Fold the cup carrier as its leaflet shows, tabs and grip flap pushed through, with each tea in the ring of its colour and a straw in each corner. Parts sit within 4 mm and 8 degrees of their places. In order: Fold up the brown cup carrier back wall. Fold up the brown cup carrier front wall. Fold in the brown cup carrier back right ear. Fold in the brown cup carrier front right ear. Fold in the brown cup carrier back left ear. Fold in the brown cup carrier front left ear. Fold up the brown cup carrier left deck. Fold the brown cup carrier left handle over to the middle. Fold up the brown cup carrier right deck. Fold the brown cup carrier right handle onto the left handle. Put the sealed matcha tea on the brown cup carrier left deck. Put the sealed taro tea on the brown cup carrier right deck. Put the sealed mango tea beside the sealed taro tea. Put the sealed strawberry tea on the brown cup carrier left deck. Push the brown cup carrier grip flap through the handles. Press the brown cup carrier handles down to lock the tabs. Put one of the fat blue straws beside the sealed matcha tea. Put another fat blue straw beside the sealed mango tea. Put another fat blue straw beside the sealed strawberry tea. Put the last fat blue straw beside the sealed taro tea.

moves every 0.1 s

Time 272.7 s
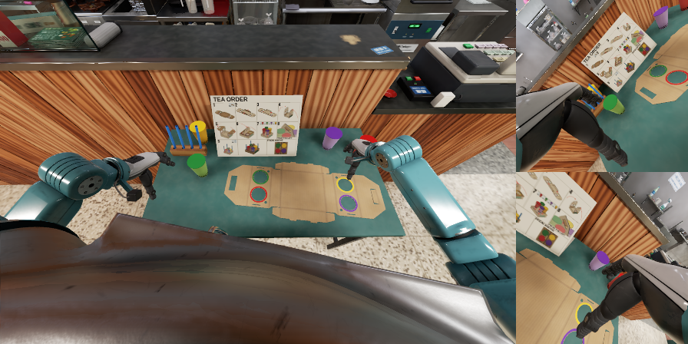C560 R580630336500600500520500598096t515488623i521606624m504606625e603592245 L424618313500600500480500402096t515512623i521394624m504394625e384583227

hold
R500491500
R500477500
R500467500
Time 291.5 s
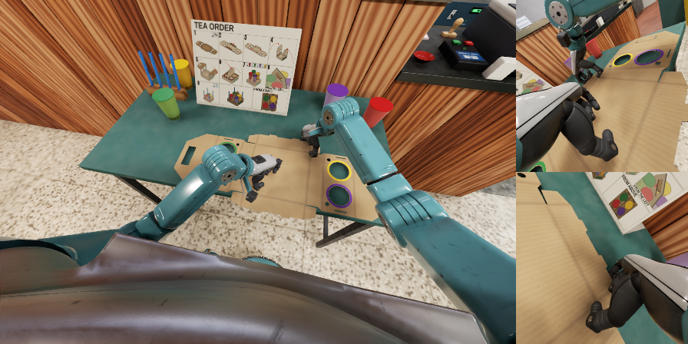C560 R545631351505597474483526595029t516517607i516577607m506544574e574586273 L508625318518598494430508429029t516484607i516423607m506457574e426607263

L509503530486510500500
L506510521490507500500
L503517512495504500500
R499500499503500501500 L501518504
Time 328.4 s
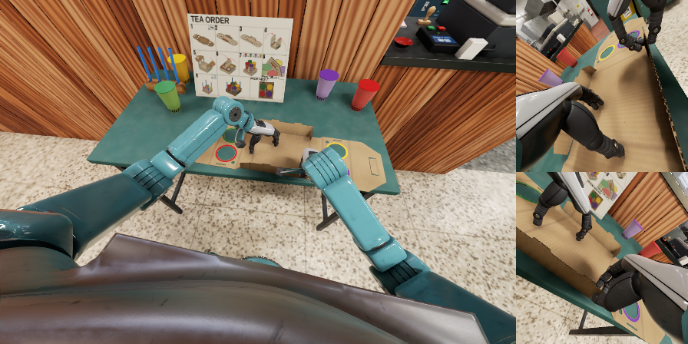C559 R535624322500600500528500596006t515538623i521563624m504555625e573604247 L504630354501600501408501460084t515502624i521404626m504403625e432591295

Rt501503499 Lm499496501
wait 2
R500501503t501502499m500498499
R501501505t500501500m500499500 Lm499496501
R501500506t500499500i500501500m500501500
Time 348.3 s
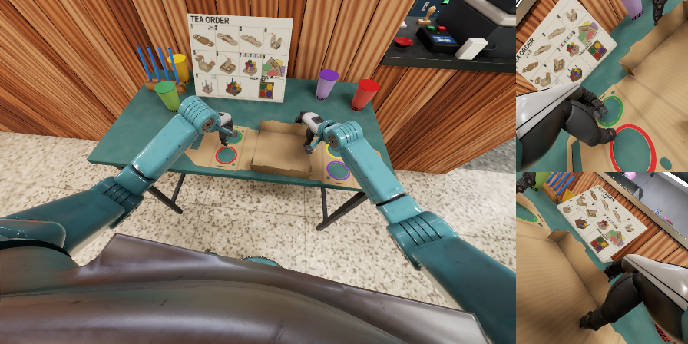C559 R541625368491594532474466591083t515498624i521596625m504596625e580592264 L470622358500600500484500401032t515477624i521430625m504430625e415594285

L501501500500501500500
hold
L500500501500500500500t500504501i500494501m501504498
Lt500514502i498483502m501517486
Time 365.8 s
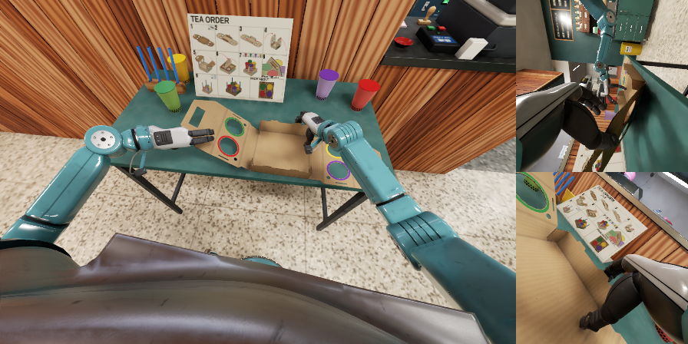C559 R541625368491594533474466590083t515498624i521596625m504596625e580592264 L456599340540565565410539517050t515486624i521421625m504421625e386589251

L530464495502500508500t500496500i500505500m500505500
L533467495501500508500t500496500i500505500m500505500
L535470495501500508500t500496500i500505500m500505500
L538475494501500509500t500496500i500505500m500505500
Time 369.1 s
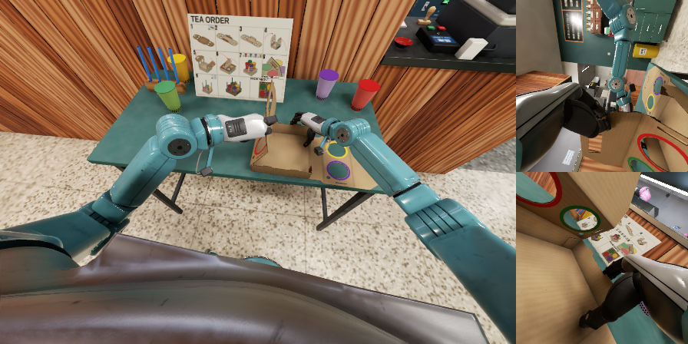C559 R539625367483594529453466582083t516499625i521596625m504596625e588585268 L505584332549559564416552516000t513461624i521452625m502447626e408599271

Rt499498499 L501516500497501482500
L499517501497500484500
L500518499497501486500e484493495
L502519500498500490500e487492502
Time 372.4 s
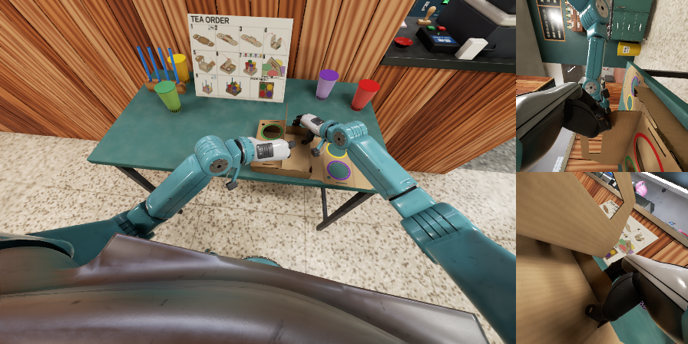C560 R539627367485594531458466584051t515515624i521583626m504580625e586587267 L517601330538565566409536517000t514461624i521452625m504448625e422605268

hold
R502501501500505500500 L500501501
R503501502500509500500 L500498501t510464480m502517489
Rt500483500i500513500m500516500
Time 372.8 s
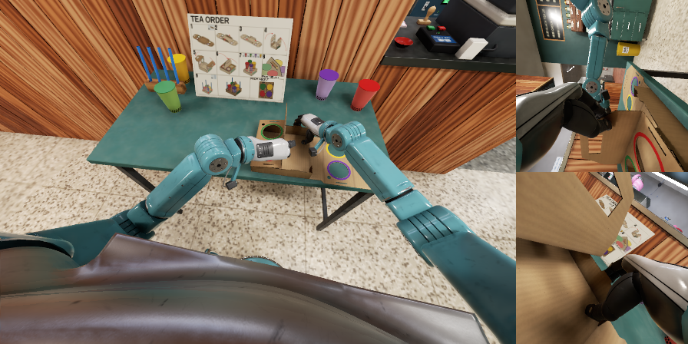C560 R540627367487594531464466587050t516515624i521582626m504580625e585589266 L517601330538565565408536517000t515461624i521452625m504448625e422605269

Rt499492500i500503500m500506500 L501501500
Rt499486500i500505500m500508500
Rt499482499i500506500m500507500
Rt499480498i500509499
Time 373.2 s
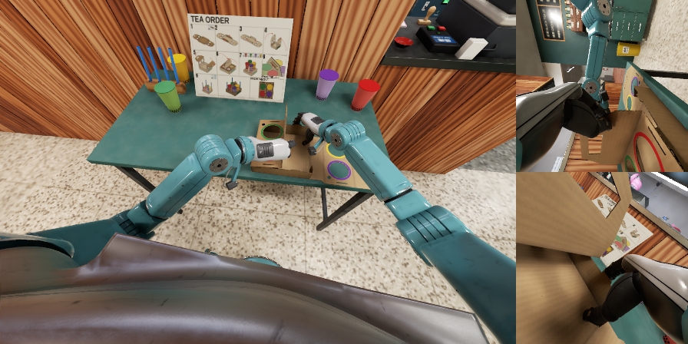C560 R540626368487594532465466587073t515505625i521593626m504593626e584589266 L517601330538565565408536517000t515461624i521452625m503449625e422605269

Rt500480497i500505499
Rt500483497
Rt500485497
Rt500487497
L501503500
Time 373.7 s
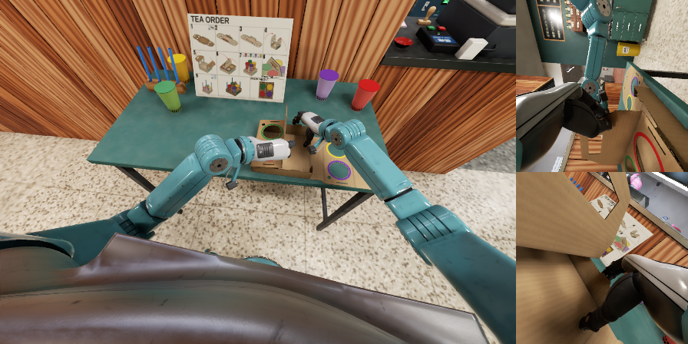C560 R540625368488594532465466587085t515496624i521596625m504596626e584589266 L517601330538565565408536517000t515461624i521452625m503449625e422605269

L501505500
hold
Rt500491498 L501505500
Rt500492498
Rt500493498
Rt500494498
Rt500495499
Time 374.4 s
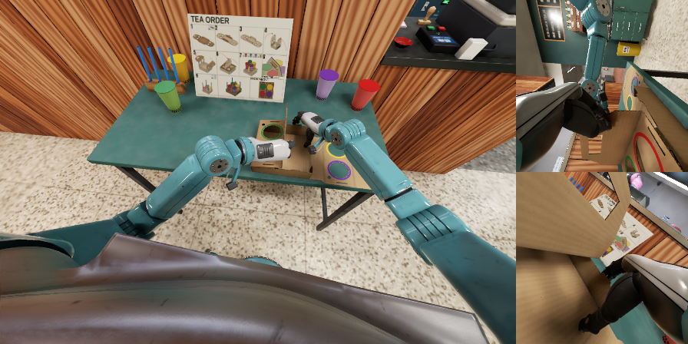C559 R540625368488594531465466587087t515494623i521596625m504596626e584589266 L517601330538565566409536518000t514461624i521452625m503448625e422605269

Rt501496499
R500506498501497500500t501497499 L500502501
R500506498501494500500t501498499 L500500501
R500506499t501498500 L501501500
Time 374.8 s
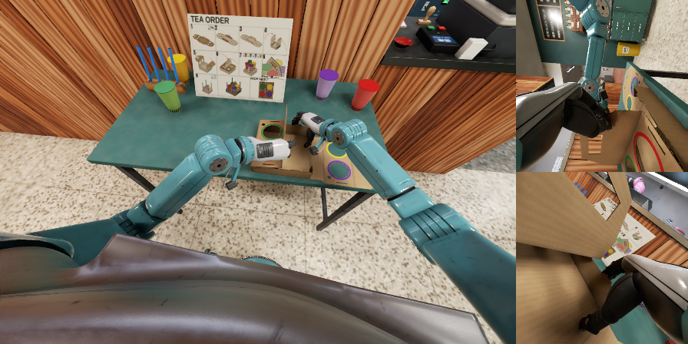C560 R540625367486594531461466586086t516495623i521596625m504596626e585588267 L517601330538565565408536517000t514461624i521452625m503449625e422605269

Rt501499500 L501503500e502502496
Rt500501500
hold
Rt500501500
Rt500502500
Rt500503501
hold
Rt500504501
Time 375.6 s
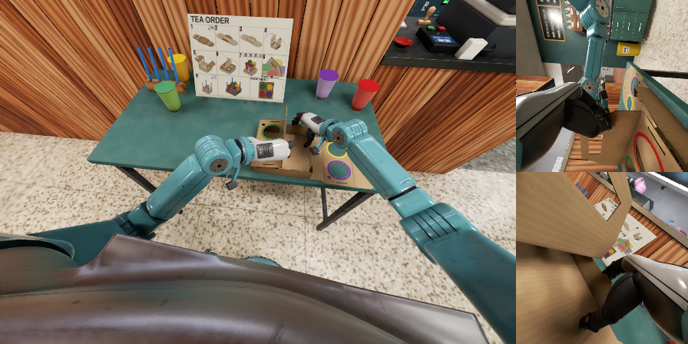C559 R540625367486594530460467586084t515497624i521596625m504596626e586587267 L517601330538565566408536517000t514461624i521452625m503449625e422605268

L500500501
L499497501t511464480m502518489
Rt500504501 L499494501
L499492500500500501500
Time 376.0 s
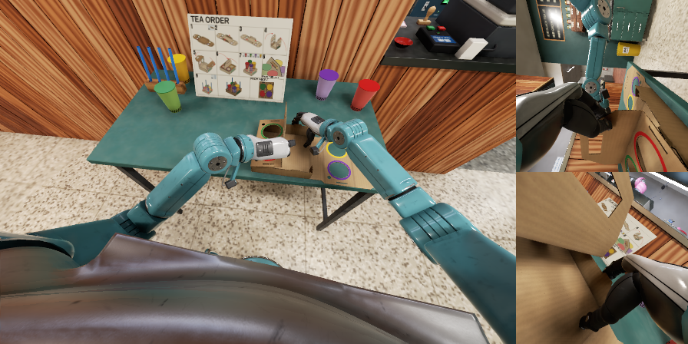C559 R540625367486594530460467586084t516497624i521596625m504596626e586587267 L517599330538565565408536517000t515461624i521452625m505449625e422605269

Rt500505501 L498495500501500505500
L497498501501500509500
L498500501501500507500
Rt499505501 Lm501515490
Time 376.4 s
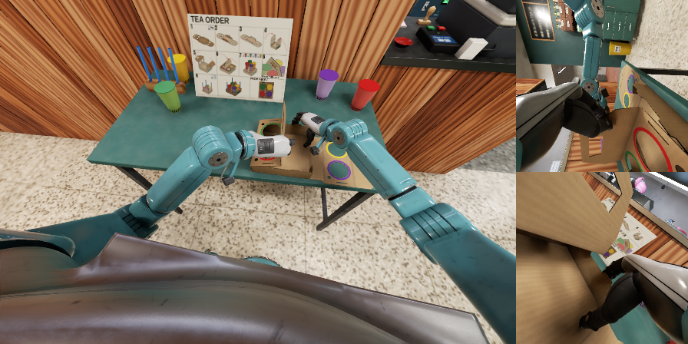C559 R540625367487594530460467586084t516497624i521596625m504596626e586587267 L516598330532567567405527518000t516461624i521452625m505450625e423604272

L500501500500500501500
hold
hold
R499506500501495501500 L502502500499500494500
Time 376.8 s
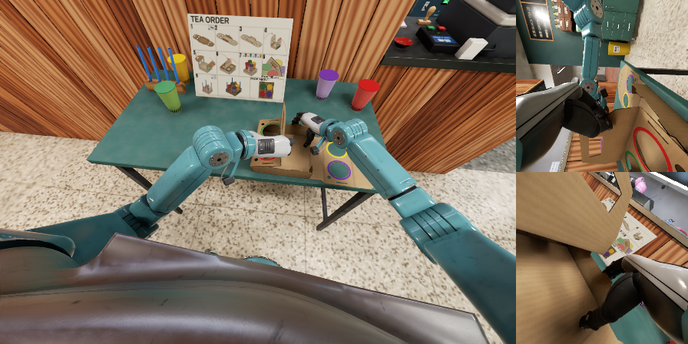C559 R539625367486594530460467585083t515498624i521596625m504596626e586587267 L516598330532567567406527518000t516462624i521452625m503450624e423604273

R498506499501491501500 L504502500498500489500
R499506500502493501500 L502502500498500492500
L501501500
Ri500499501 L501501500500500499500t509463479m502517489
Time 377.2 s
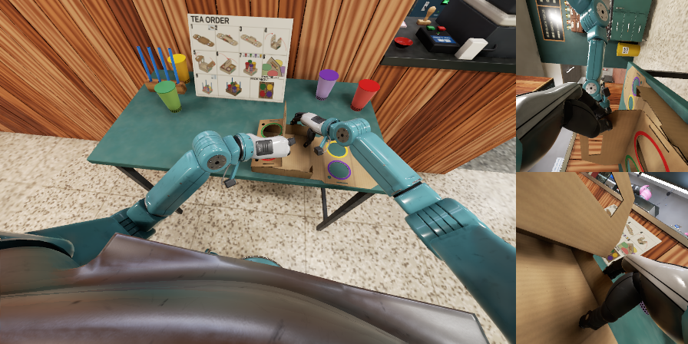C559 R539625367483594529454467582083t516498625i521596625m504596626e588585268 L517599330538566565408536518000t515462624i521452625m503449625e422604270

hold
Rt498504500
Rt497504500
R499506500501499500500
R498506499501496500500i501498500
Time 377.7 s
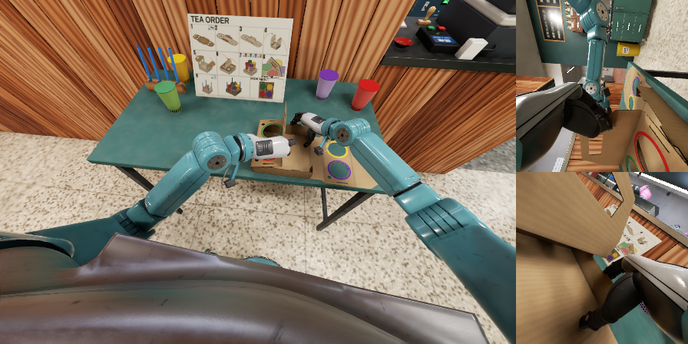C559 R539625367483594529454467582083t516498624i521597626m504596626e588585268 L517599330538565565408536518000t515462624i521452625m505449625e422604270

R498506499501493500500 L501501500
L501504500
R500505500502497501500 L502507500
L502509500
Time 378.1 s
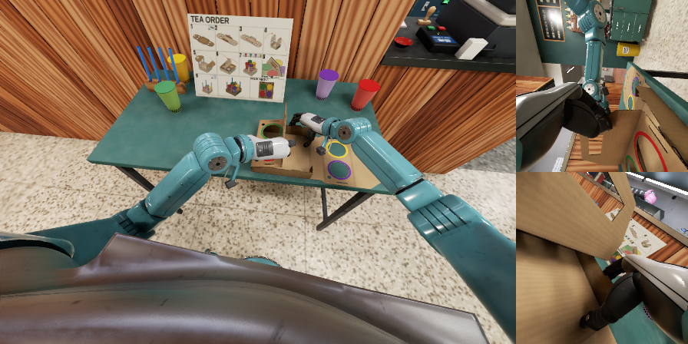C559 R538625366482594527448467579082t516498624i521595626m504596626e588583269 L517600330538565565408536518000t515462624i521452625m505449625e422605269

L501509500
Rt497503501
Ri500501500
hold
Rt497502500
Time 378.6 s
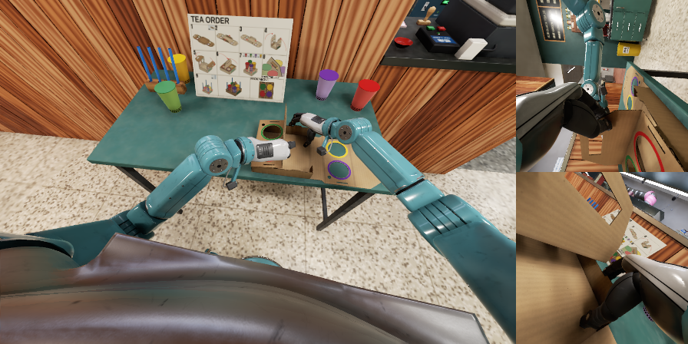C559 R538625366481594527448467579082t515499625i521596626m504596626e589583269 L517601330539565566409536518000t515461624i521452625m505449625e422605269

hold
hold
R501506501501503500500 L501502501
R502506502501506500500 L501500501
Rt497501500 L501501500
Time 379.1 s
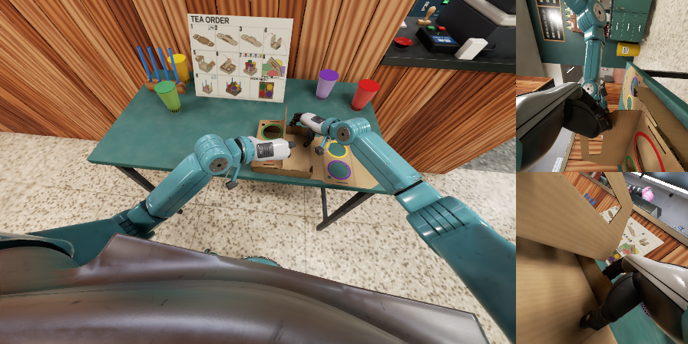C559 R539625367483594528452467581083t515498625i521596626m504596626e588584269 L517601330538565565408536518000t515462624i521452625m505449625e422605269

L500503500
hold
hold
hold
L500498501
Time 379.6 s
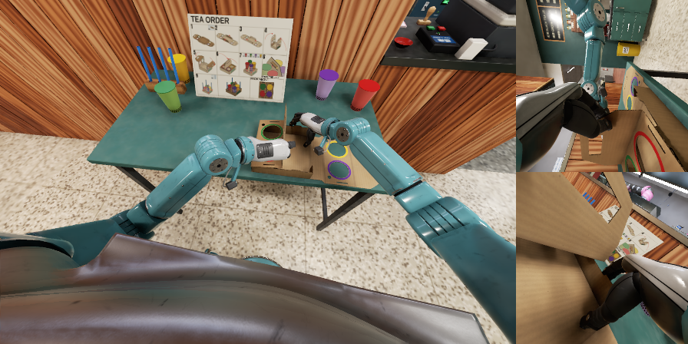C559 R539625367483594528452467582083t515498625i521596626m504596626e588584269 L517601330538565566408536518000t515461624i521452625m505449625e422605269

L499494501
R501506500502500500500 L498492501501500505500e506499505
L497495501501500510500
L498497501501500508500
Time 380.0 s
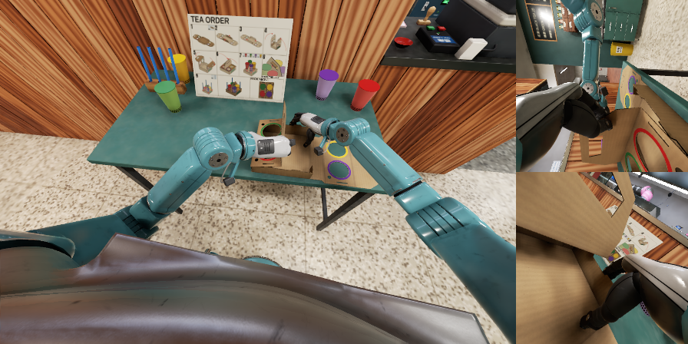C559 R539625367483594529452467582083t515498625i521596626m504596626e588585268 L516599330534567566406529518000t516461624i521452625m505450624e423604272

R501506501 Lt509463480m501515490
hold
Rt498501500
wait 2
L502502500499499494500
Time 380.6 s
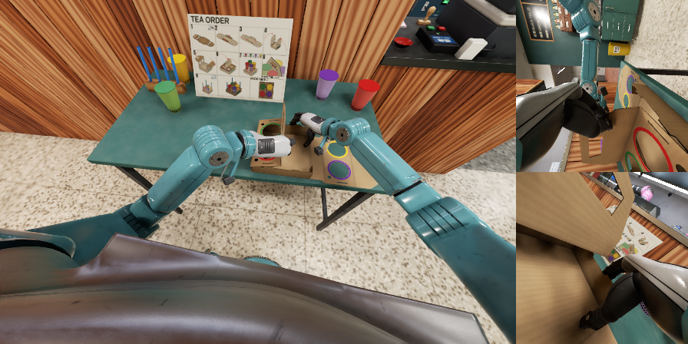C559 R539625367483594528453467582083t515498625i521596626m504596626e588585269 L516598330532568566405526519000t516462624i521452625m504450624e424604273

R501506500501500501500 L503503500498499489500
L502503500498500492500
hold
R501506500502500500500 L501501500500500499500
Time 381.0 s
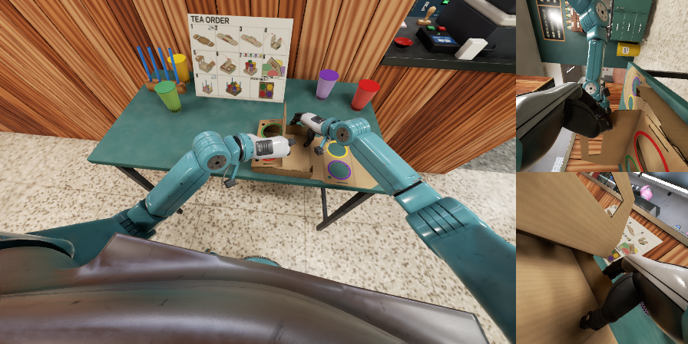C559 R539625367483594528453467582083t515498624i521596626m504596626e588585269 L517599330538566565408536518000t515462624i521452625m504449625e422605269

hold
Rt498501500
hold
hold
R500506500501497500500
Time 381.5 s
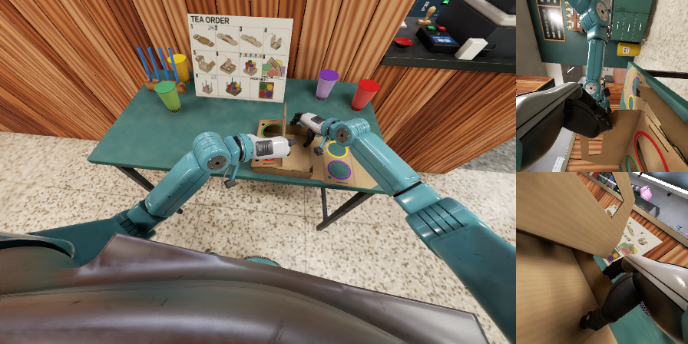C559 R539625367483594529453467582083t515498624i521596626m504596626e588585268 L517599330538565565408536518000t515462624i521452625m504449625e422605269

R499506500501495500500
R500506500501496501500 L502503500
Rt498501500 L502506500
L502509501
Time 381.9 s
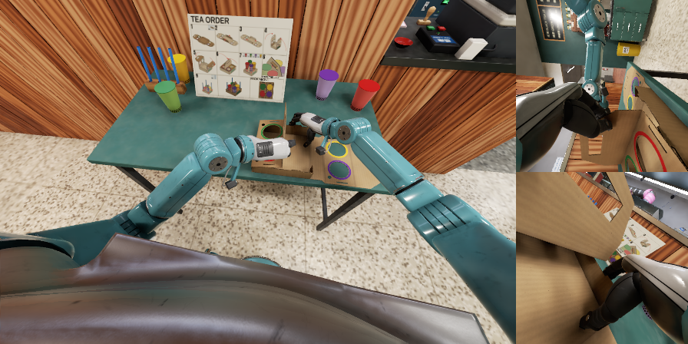C559 R538626367482594527450467580083t515498624i521596626m504596626e588583269 L517601330538565565408536518000t515462624i521452625m504449625e422605269

L501508501
L501505501
Rt498501499
hold
hold
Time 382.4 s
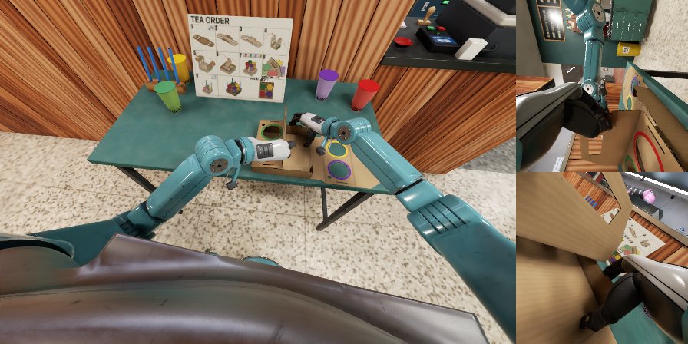C559 R538626367482594528449467580083t515498624i521596626m504596626e588584269 L517601330538565566409536518000t515462624i521452625m504449625e422605268

hold
Rt497501500i500499499
Rt497501501
hold
R501501501500500500500 L500501501500500500500
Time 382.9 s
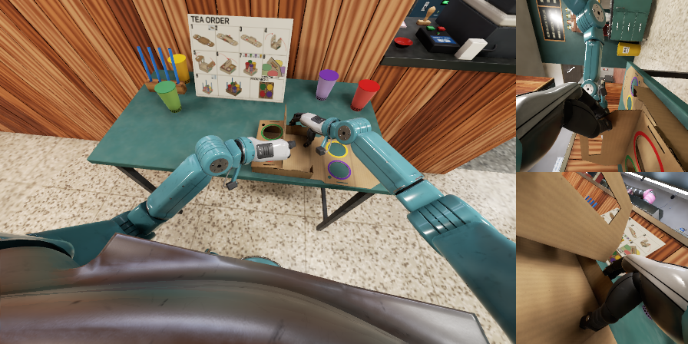C559 R538626367482595527449467580083t515498624i521596625m504596626e588584269 L517601330538565566409536518000t515462624i521452625m504449625e422605268

hold
R500501501i500500501 L501501501
hold
Rt499500500
hold
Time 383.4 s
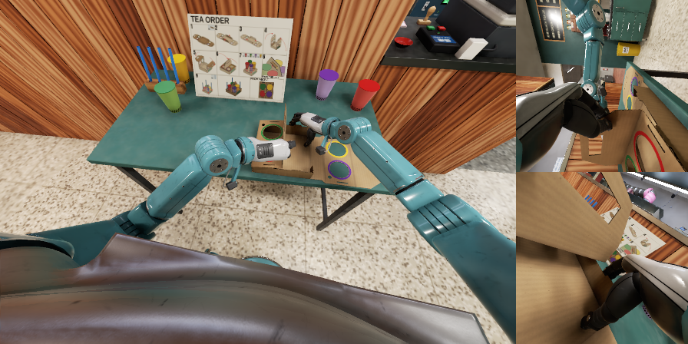C560 R538625367482595527450467580083t514498624i521596625m504596626e588583269 L517601330538565566408536518000t515462624i521452625m504449625e422605268

R500503500
R500505500502499501500t500501500 L501499501499500499500
R500507500503499501500t501500500 L501500501
Rt501501500 L501504501
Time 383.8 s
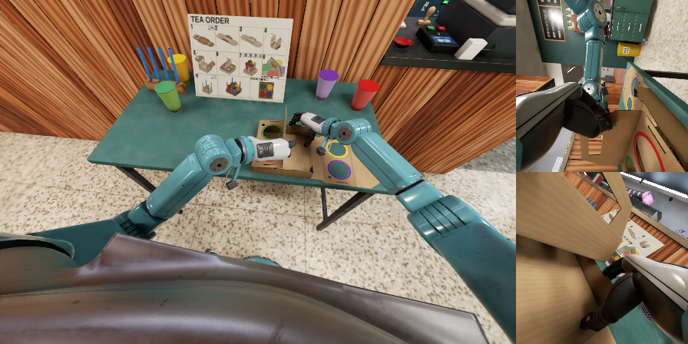C559 R538625367481594529449465579084t514497624i521596625m504596626e588584269 L517601330539565565409537518000t515462624i521452625m504449625e422605269

L501506501
L501505501t509463480m502517489
hold
Rt501501501
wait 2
Rt501502500
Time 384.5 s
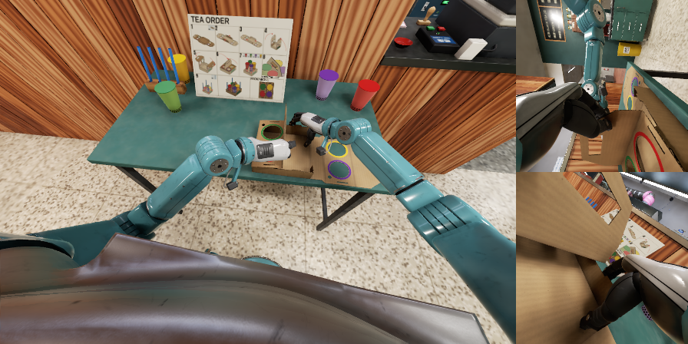C559 R538625367482594529449466579083t514497625i521596625m504596626e588584269 L517601330539565566409537518000t515462624i521452625m504449625e422605268

R500508499501499500500 L501503501
R500508499501498500500 L500500501
R499507499501498501500t502501500 L500499501
L500501501
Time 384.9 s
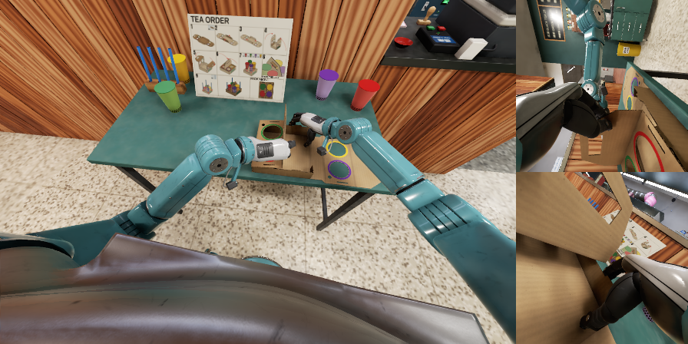C559 R538625367481594528447466578083t515498624i521596625m504596626e588583269 L517601330539565565409537518000t515462624i521452625m504449625e422605269

L501502501
hold
hold
L500502501
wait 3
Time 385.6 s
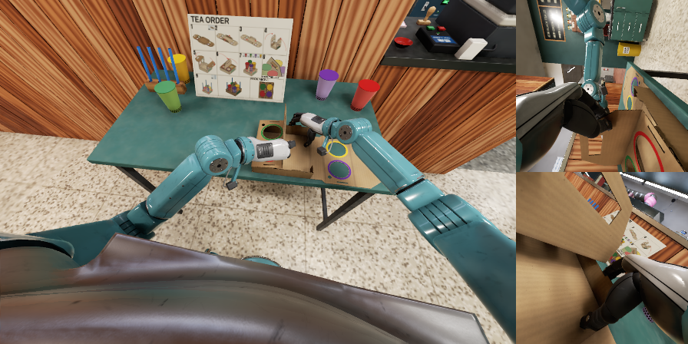C559 R538625367481594528447466578083t515498624i521596625m504596626e589583269 L517601330539565565409537518000t515462624i521452625m504449625e422605269

R501507501501505501500
R503507501501510501500 L501503501
R503507501501513501500
R503505502501513501500
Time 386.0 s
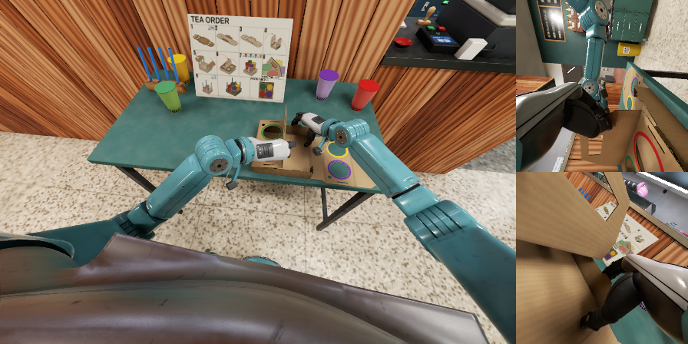C559 R540626367485594530459466585082t515498624i521596625m504596626e587586268 L517601330539565565409537518000t515462624i521452625m504449625e422605269

R501492501501509500500t502500501
R500476500502503500500
R501460499502498501500t500500501
R501460494502495500500t499500500
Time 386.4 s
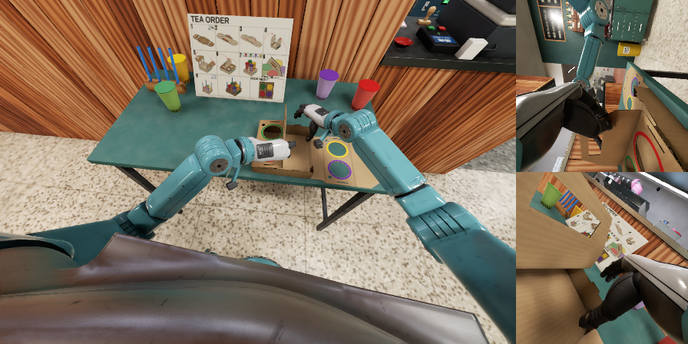C560 R540614366486594532461465585083t516498625i521596625m504596626e588586267 L517601330539565565409537518000t515462624i521452625m504449625e422605268

R501474487502489500500
R501490481502484499500
R502499478502482499500
R501501478502481499500
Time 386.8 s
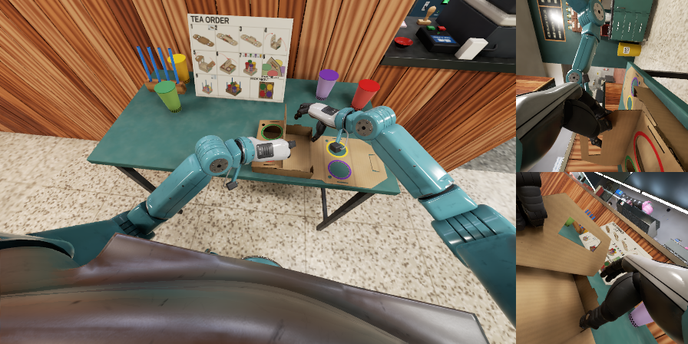C560 R540610358481593531443463573083t515498625i521596625m504596626e597582264 L517601330539565565409537518000t515462624i521452625m504449625e422605268

R501501478502481499500
R501500479502481499500
R501500479502481500500
R501500479502481500500
